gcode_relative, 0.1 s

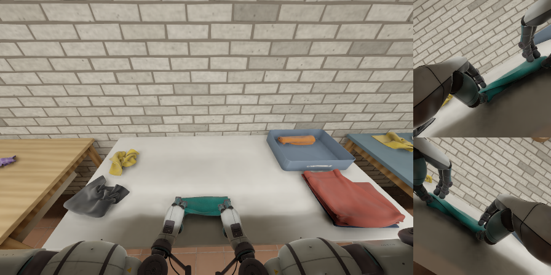R 482 -73 838, 66 12 -74, 73 13 67, 16, tips 21 40 153, 30 76 155, 6 76 154. L 494 107 841, 66 -8 -74, -74 8 -67, 17, tips 21 -39 153, 30 -76 154, 6 -76 154. Base. Head 0 38. Camera 176 0 1501, 79 0 -62, 0 -100 0

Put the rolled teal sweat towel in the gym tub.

T1 G91 G1 X0.8 Y0.0 Z2.9 A0.0 B1.0 C0.0 S21.2
T1 M100 (thumb) 0.0 -1.0 0.0
T1 M100 (index) 0.0 2.0 0.0
T1 M100 (middle) 0.0 1.2 0.0
T2 G91 G1 X1.3 Y0.1 Z3.0 A0.2 B1.0 C0.2 S22.4
T2 M100 (thumb) 0.0 1.6 0.1
T2 M100 (index) 0.0 -1.4 0.0
T2 M100 (middle) 0.0 -1.5 0.0
